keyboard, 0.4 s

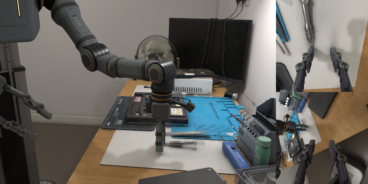R -212 222 494, 66 69 30, -44 68 -59, 36. L 73 400 739, 1 100 1, -21 1 -98, 43. Camera 427, 0 30 95, 100 0 0

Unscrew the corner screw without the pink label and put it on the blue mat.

L> d7 r18 w2 x1
